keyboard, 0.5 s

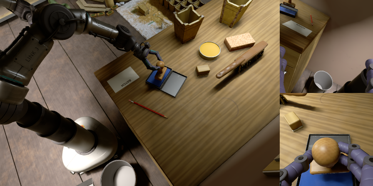R 19 523 383, 76 53 -37, -44 1 -90, 23, tips 0 -18 96, 8 16 97, -8 16 97. L -445 473 545, 68 19 -70, -63 -33 -70, 83, tips 0 50 96, 8 -49 97, -8 -49 97. Camera 628, -9 89 45, 99 10 0

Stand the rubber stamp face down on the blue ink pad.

R> a4 f2 w11 e5 x15
